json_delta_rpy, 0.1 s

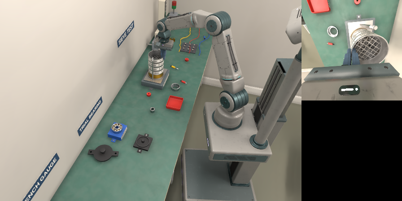R 426 -380 1003, 0 -1 -100, 96 -28 0, 3. Base. Camera 430 909 1927, 4 -70 -71, -100 -5 -1

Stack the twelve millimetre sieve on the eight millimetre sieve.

{"arm": {"position": {"x": 0.0, "y": 0.0, "z": -0.4}, "rotation": {"roll": 0.1, "pitch": 0.2, "yaw": 0.0}, "grip": 0.23}}
